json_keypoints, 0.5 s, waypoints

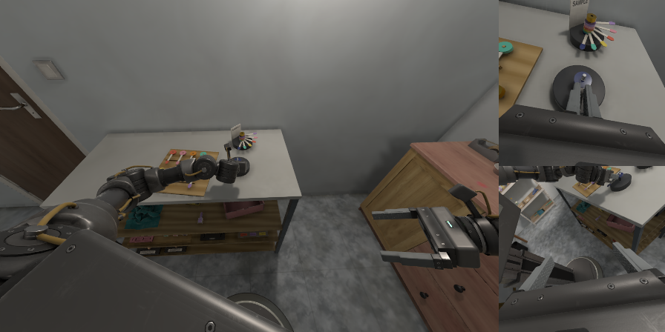R 381 -202 247, -6 83 -56, 97 -9 -24, 110. L 635 289 66, 77 21 -60, 26 -97 0, 8. Camera 126 29 630, 65 25 -72, 36 -93 0
{"right": {"points": [388.5, -301.6, 314.2, 318.2, -196.5, 262.7, 443.8, -208.4, 231.3]}, "left": {"points": [542.2, 264.2, 137.9, 638.8, 275.6, 66.2, 631.7, 302.2, 66.2]}}

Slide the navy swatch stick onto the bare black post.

{"right": {"points": [388.4, -301.4, 314.2, 318.2, -196.4, 262.7, 443.8, -208.3, 231.3]}, "left": {"points": [546.3, 265.3, 131.9, 639.3, 276.9, 55.8, 632.6, 301.9, 55.8]}}
